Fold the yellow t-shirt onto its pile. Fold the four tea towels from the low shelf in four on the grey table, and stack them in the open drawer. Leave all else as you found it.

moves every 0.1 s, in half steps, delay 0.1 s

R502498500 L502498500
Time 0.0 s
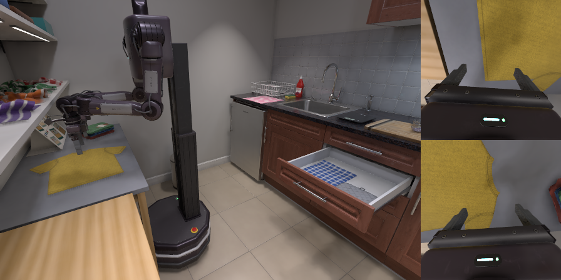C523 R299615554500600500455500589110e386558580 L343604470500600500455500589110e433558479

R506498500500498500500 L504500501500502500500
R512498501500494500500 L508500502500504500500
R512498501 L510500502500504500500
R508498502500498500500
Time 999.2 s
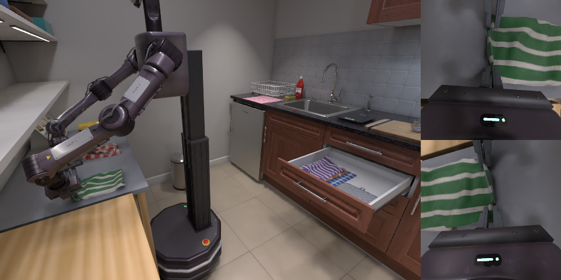C523 R334644455535584460413515454009e353543528 L348643432487584552587485547004e420552416

hold
hold
R516502510502498500500 L516506508498500501500
R519494513499498504500 L518498511497500503500
R519482513496500509500 L520488511494500507500
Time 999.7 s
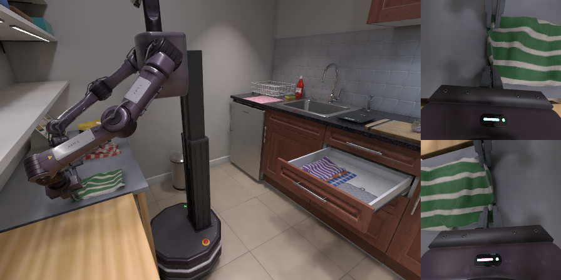C523 R335644455535585460413514453009e352543530 L348643432485585551587487547003e422553415

R515472512493500513500 L520478511493500511500
R514470510493498513500 L516472510493498513500
R513470507493498513500 L515470508495498513500
R513470507493498513500 L513472505495498513500
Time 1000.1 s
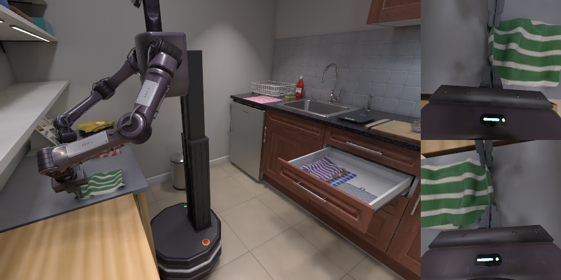C523 R338638457528586457412504452002e349546547 L351638434478586546588496548003e436558412

R513472507493498511500 L511472505495498513500
R511476507494500509500 L511476505493498511500
R509482506496500507500 L509482504496500507500
L505490503499500504500
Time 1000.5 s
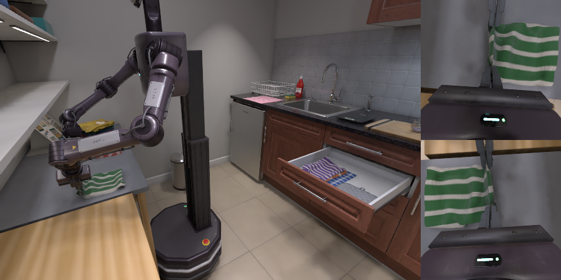C523 R341633458521585453413495451002e348546557 L354633435470586542587506549003e447560410

R501498502500500502500
hold
hold
R501498502
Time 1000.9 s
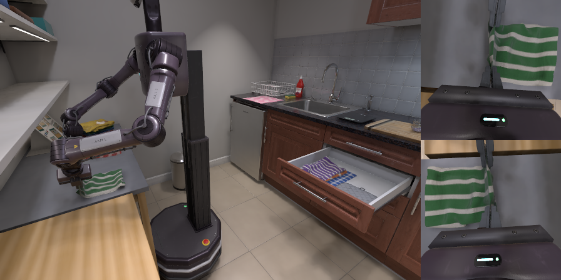C523 R341632458520586452413493451002e348546558 L354632435470585542587507549003e448560409

hold
L503498505
hold
hold
hold
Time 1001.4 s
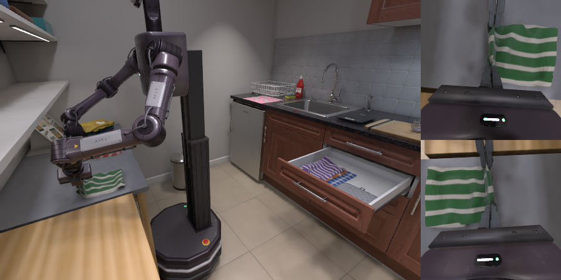C523 R341632458520586452413493451002e348546558 L354632435469585542587507549003e448560409

R496498499 L496498499
R489498495500502498500 L490498498500502500500
R485498494 L487496495
R485498494500502500500 L487496495500502498500
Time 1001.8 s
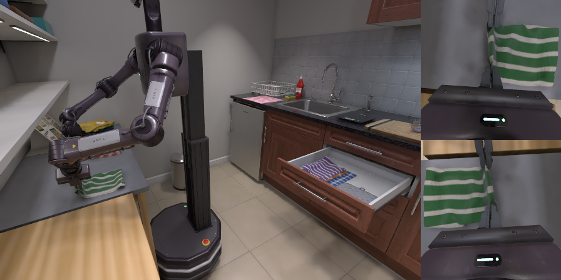C523 R339632457520586452413494452002e348546557 L352632435470585543587507548003e447560409

R487496493500502500500 L489496495500504498500
R489496495500502498500 L491496496
R494496499
hold
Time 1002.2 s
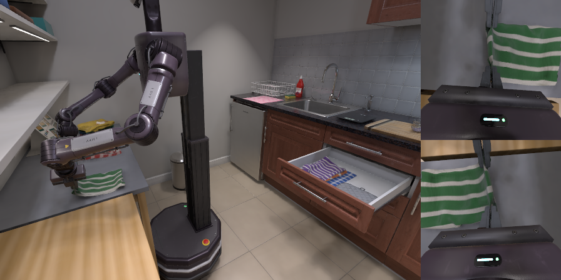C523 R336632456521585452412495453002e347545554 L349632433472585544588505547003e442558409

hold
hold
R501500502
hold
L500500500
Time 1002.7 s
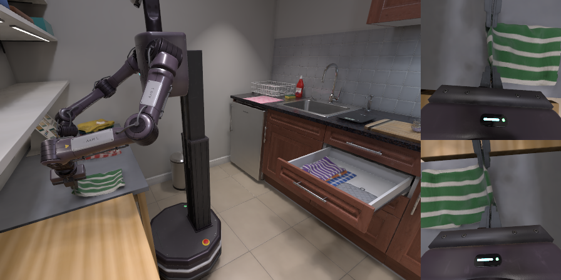C523 R336632456521586452412495453002e347545554 L350632433472585543588505547003e442558409

R501500502 L500500500
hold
hold
hold
R501502502 L502502500
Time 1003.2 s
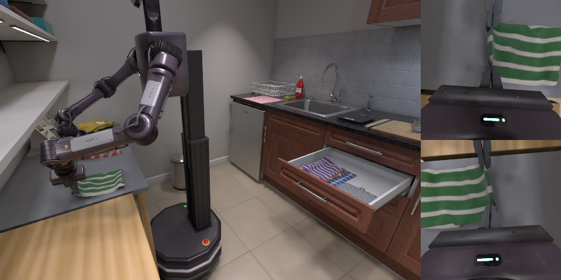C523 R336632456521585452412495453002e347545554 L349632433472585543588505547003e442558409

R501516502e501520494 L502516500e491518504
R501532502e501538494 L501532502e491536504
R501542502e501544496 L501540502e491542502
R500538500e499540496 L500536500e492538500
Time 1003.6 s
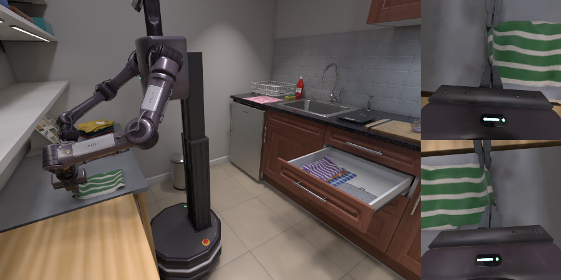C523 R336637456521586452412495453002e348549554 L349637433472585543588505547003e442562410

R501526502e499532496 L502528500e494530500
R501510502e499514496 Le494514500
hold
hold
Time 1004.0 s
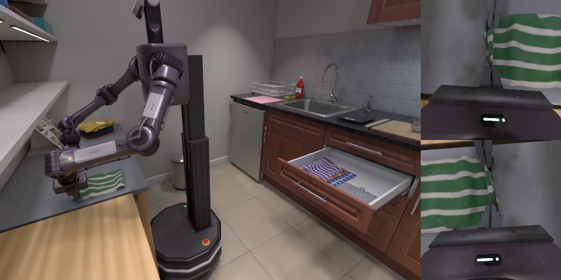C523 R336642456521585452412495453003e347556554 L349642433471585543588506547003e442569410

hold
L501502502
R499502504502502500511 L501502502500500498510
R494502500 L496502499
R488502497502500499523 L490502498501500496523
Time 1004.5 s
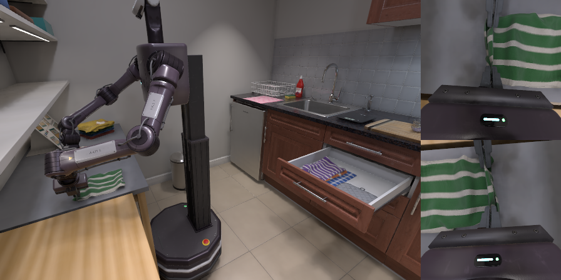C523 R336642456521585452412495453003e347556554 L349642433472585544588505547003e441569410

R484504496503500495500 L489502495503500495500
R485500494504500493521 L489502495504500493533
R489498495504500493500 L487498495504500493500
R491498496503500495511 L488498497501500494516
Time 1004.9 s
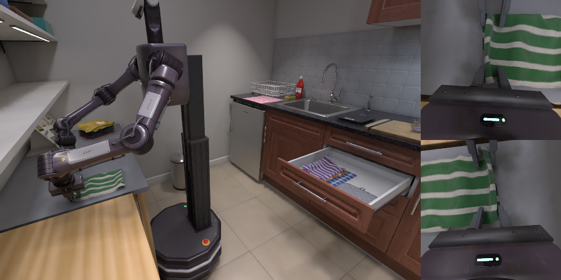C523 R333643454524586454412500453039e347554548 L347643431475586545588501547034e436567410

R492498498 L490496498
R493498496 L493496496500500500500
R496498499 L497498497
hold
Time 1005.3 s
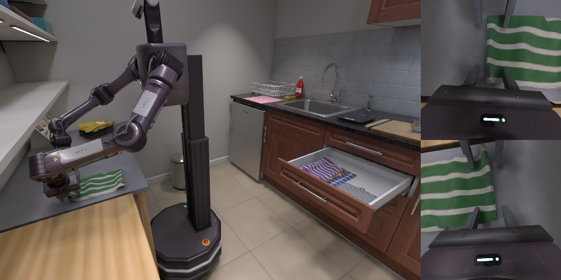C523 R330643453526586456412503453050e347553543 L344642430477586546588498547050e431565411

hold
hold
L501498502
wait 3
R503494503504500491504 L503496503504500491503
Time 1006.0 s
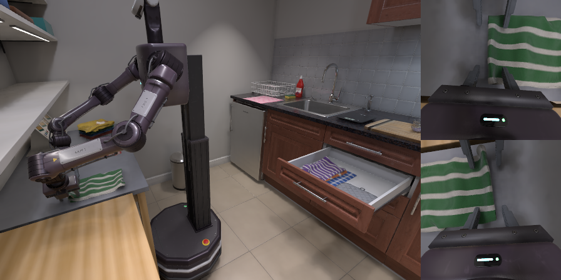C523 R330643453526586456412503453050e347553543 L344643430477586546588498547050e430565411

R505492503508500484512 L505492503508500484512
R509494504 L509494504
R515498508500500500500 L515500508
R514504510497500503500 L515506508497500503500
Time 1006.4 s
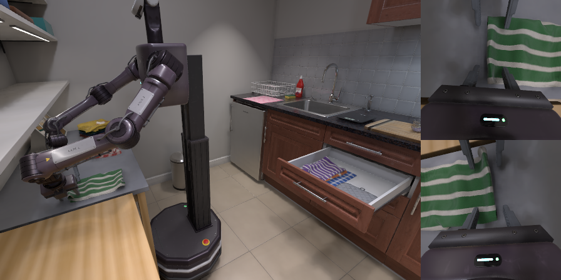C523 R331642453532585459412511453062e347551538 L344642430483585550588490547059e425563412

R507510504497500505500 L507510506496500507500
R502512500497500505500 L504512501
R502510500499500504495 L500508500500500502495
R503504503 L504504501
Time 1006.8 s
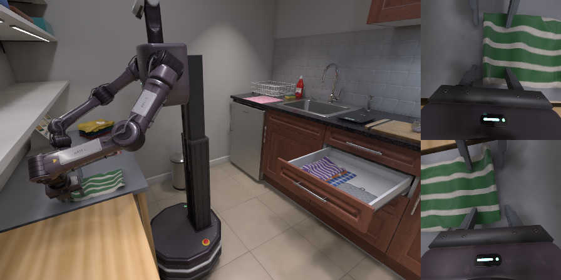C523 R332644454529585457412507453062e348553542 L346644431481585548588493547062e429565412

R505502505500500498490 L505504503500500500490
R507502506
R509502506502500499485 L507502504500500498494
L509502504
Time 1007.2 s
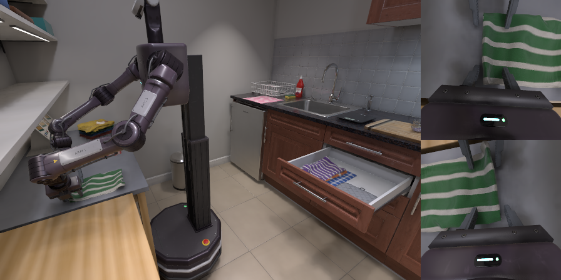C523 R332644454529585457412507453054e348554542 L346644431481585549588493547052e429565411

R509500506501500496494 L507502504500500498495
L509502504501500496500
R507502506502500499495 L507502504500500498495
R507502506503500497500 L509504504500500498500
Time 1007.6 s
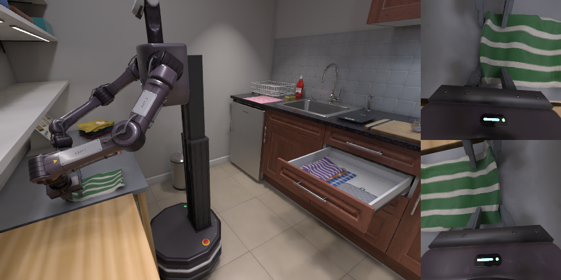C523 R334644455530585457412508453041e348554542 L347644432482585549588491547042e429565412

R509500506503500497494 L509502504501500496494
R509502506503500497500 L509502504501500494500
R509500504501500494495 L507502504501500496495
R509500504503500495500 L509502506501500494500
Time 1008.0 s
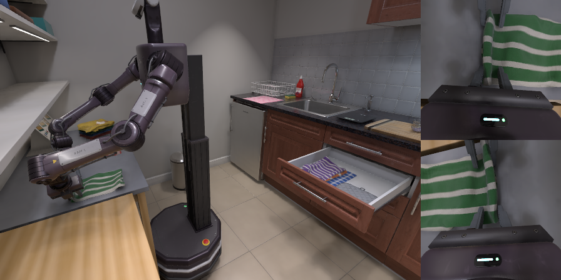C523 R334644455532585459412511454031e348554542 L348644432484585550588489547031e429565412

R509500504503500495495 L509502506501500494494
R511502505 L511504507501502494500
R509502504503500497497
hold
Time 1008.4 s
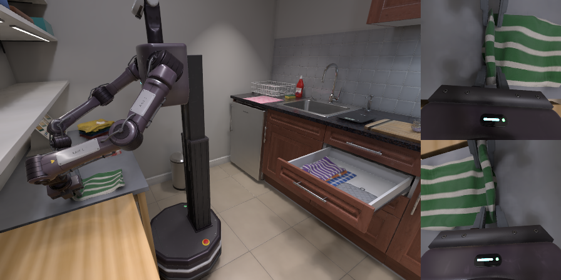C523 R335644456535585460412514454022e348553540 L349644432487585551587486547021e427564412

R507502504500498498500 L509504504502500499500
hold
hold
R509502504500500498497 L511504507499500498495
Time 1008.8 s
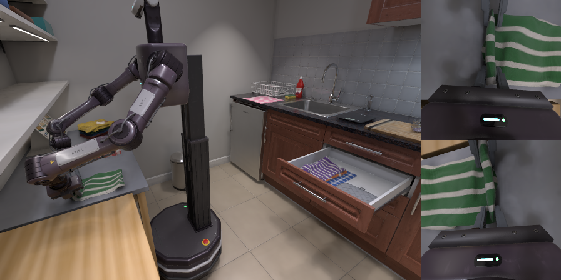C523 R335644456536585461413515454019e348553539 L349644432486584552587485546021e427564412

R511502505500500498490 L513504507499500498490
R511502505 L513504507
R511504507502500500496 L513506507500502498490
R511506507 L515506508
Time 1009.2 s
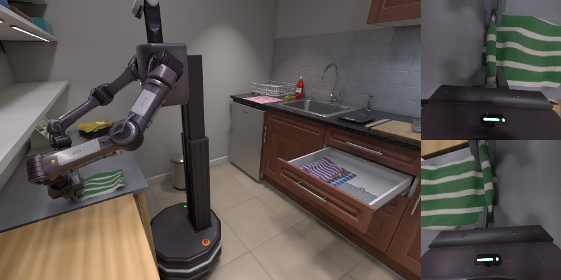C523 R336644456536584460413516454012e348553540 L349644433486585551587486547021e428564412

R513506507500500500495 L513506507500500498493
R513506507500500498495 L513506505500500498494
R513510507502498499495 L511508507
R513510507 L511508507
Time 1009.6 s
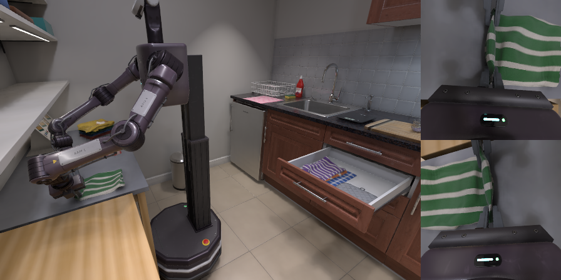C523 R336644456535584460412515454009e348554542 L350644433486585552587485547007e429565412

R513508507502500499495
hold
hold
hold
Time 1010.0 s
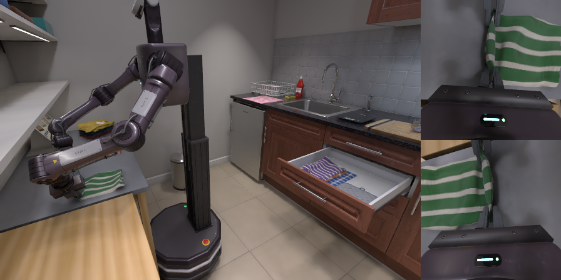C523 R337644456536584460412515454008e348554542 L350644433486585552587486547007e429565412

hold
hold
R511510507
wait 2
R515504508500498502500 L513502505498500500500
R516496510499496506500 L516494508497500503500
R519490513498496510500 L516484510496498507490e536502480
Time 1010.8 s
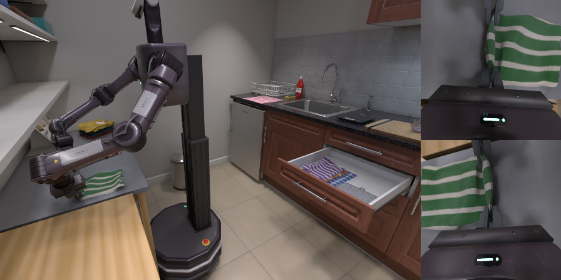C523 R337643457535584459413514453007e348554543 L351644434486585551587487547005e430565411

R516484510495498513500 L515476508495498511500
R515474508493498513500 L515470508495498513500
R515468508493498513500 L515470508493496513500
R514470510493498513500 L516470510493498513500
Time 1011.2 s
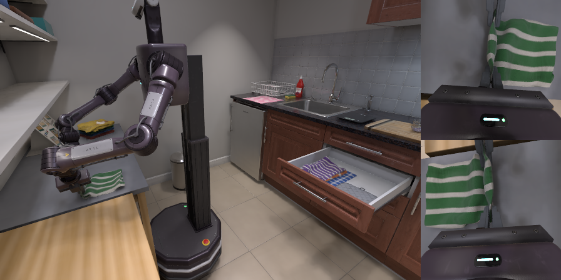C523 R341638459528586457413504451006e347555553 L354638435478586547587496549004e441567407

R514472510493498513500 L515470508493498513500
R511476507493498511500 L511476507495498511500
R509484506496498507500 L509484504496498507500
R503490503 L504492501
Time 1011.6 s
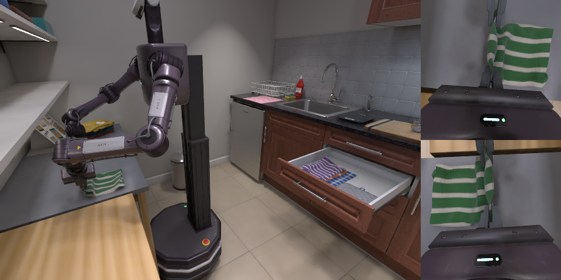C523 R344633460522585453414494450006e347555562 L357633437470586542586506550004e451567405

L501496502500500502500
hold
hold
hold
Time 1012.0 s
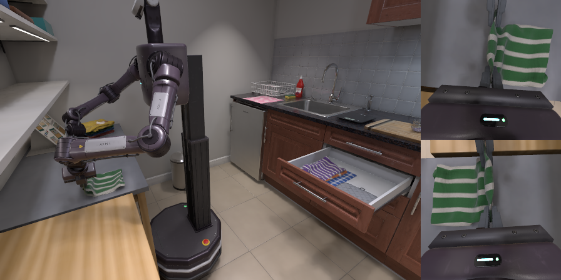C523 R343632460521585453414494450006e347555563 L357632437469585542586507550004e453567405

R507494504500500502500 L507494504
R513486507 L511486505
R518476511500500502500 L516476508498500501500
R521470514 L521470514
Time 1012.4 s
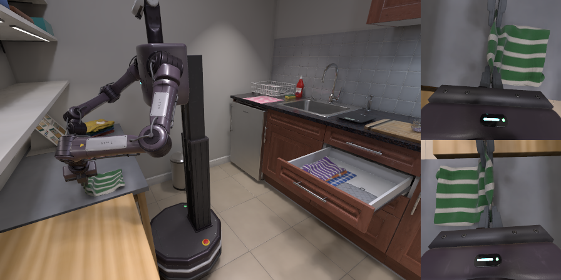C523 R345630461520586452414493450006e347555565 L359630438469586541586507551004e454567405

R527464517501502502500 L525464517498502501500
R529460518501502504500 L527460515495502503500
R529458518 L527458515e517484484
R527458517501502502500 L525456517498502501500e510474476
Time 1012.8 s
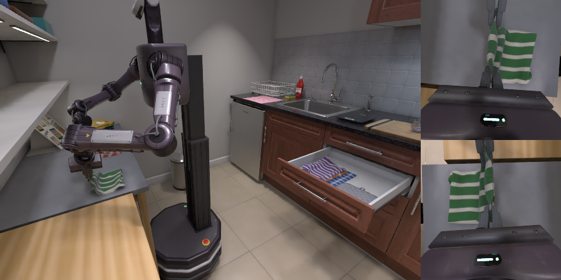C523 R351622464518586452413491451006e347553570 L364622441468586539586510550004e459566403

R525458517501502504500 L525456517498502501500e507468471
R523456516e494482515 L523456514498500501500e507466473
R525456517500500502500e493482513 L523456516498502501500e505472479
R525456517500502502500 L521454516498502501500e501474480
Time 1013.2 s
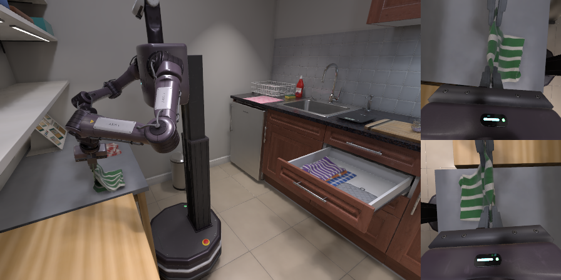C523 R356612468515587452413489452006e346550575 L369612444467587538587512549004e462559397

R523456516501502502500 L523456516e499470479
R521454516 L521454516498502501500e497464479
R521454516500500502500 L519454513e493464480
R521454516500502502500 L519452513500502500500e493464480
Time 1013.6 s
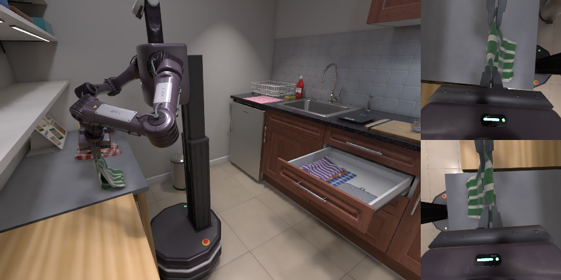C523 R361602471513587453413488453006e345546577 L373602447467587537587513547004e463552392

R519452515 L519452515500502500500e490464481
R519452515 L517452515e490464483
R519454515502502500500e486470499 L515452514498502501500e489466485
R515454514501502502500e482458499 L515454514e487466486
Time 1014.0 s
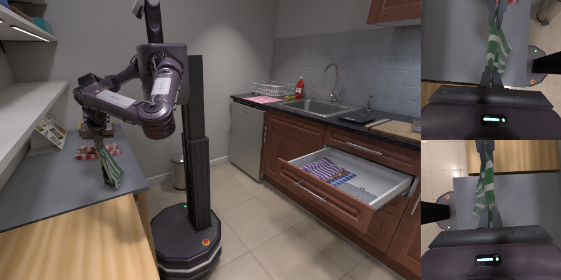C523 R365592474512587452412487454006e344543579 L377592450467587537587513547004e462543388

R514460512e483458502 L514460512500502500500e489468487
R512468511e487462501 L510468509500502500500e490472489
R508476508500502500500e491468502 L508476508e491478494
R507482506e494478500 L507482506e492482498
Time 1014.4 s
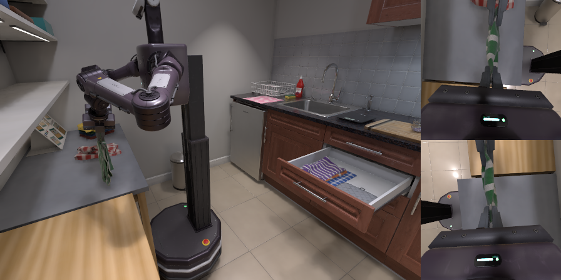C523 R367584476511587453412486455006e340534579 L379584453467587536588514545004e460536385

Re497486497
hold
hold
hold
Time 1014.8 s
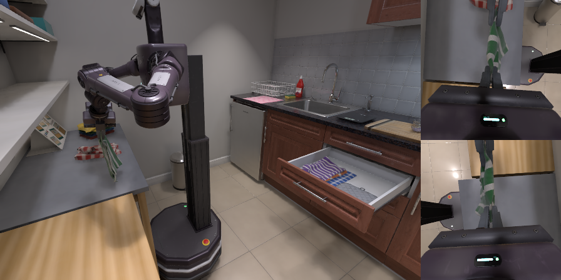C523 R368582477510587453412486455006e339531579 L380583453468587537588514545004e460534384

hold
R501498502
hold
hold
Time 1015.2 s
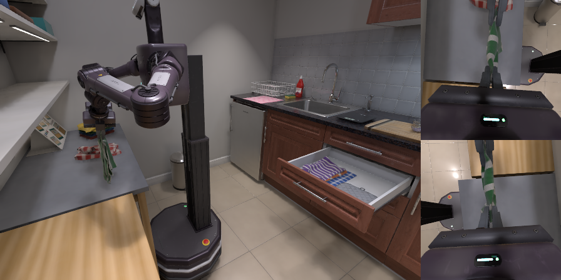C523 R368582477510587453412486455006e339531579 L380583453468587537588514545004e460534384

hold
hold
hold
hold
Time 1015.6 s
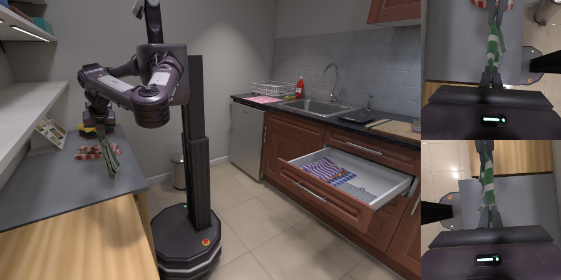C523 R368582477510587453412486455006e339531579 L380583453468587537588514545004e460534384

hold
hold
hold
hold
